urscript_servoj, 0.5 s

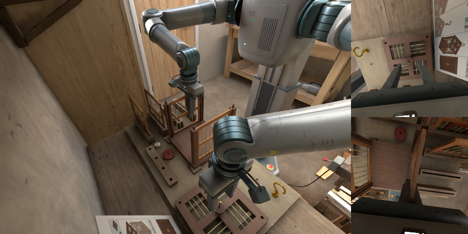R joints 91 14 -103 107 -93 78 -91, 516 18 129, 0 0 -100, 7 -100 0, 5. L joints 94 51 -109 88 93 -74 -49, 652 388 121, 0 0 -100, 100 7 0, 56. Torso joints 793. Base. Camera 826 526 623, -31 -69 -65, -87 48 -9
servoj([1.5953, 0.2485, -1.7903, 1.8654, -1.6161, 1.3567, -1.5942]) # right
rq_move(246) # right
servoj([1.6481, 0.8873, -1.9013, 1.5396, 1.6208, -1.2990, -0.8601]) # left
rq_move(144) # left
set_torso([0.793])
set_base([0.000, 0.000, 0.0000])

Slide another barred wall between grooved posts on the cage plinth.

servoj([1.5956, 0.2491, -1.7906, 1.8657, -1.6147, 1.3578, -1.5947]) # right
rq_move(180) # right
servoj([1.6477, 0.8868, -1.9013, 1.5387, 1.6208, -1.2991, -0.8605]) # left
set_base([0.000, 0.000, 0.0002])
